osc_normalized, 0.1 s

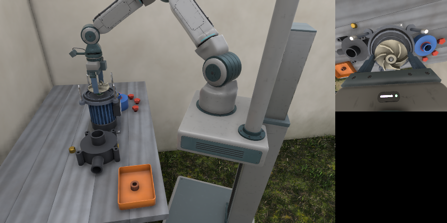R 584 40 979, 0 0 -100, 33 -95 0, 92. Base. Camera 33 814 1401, 24 -82 -52, -96 -29 2

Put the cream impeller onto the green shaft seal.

[0.001, 0.000, -0.010, 0.000, 0.000, 0.000, -0.51, 0.000, 0.000, 0.000]
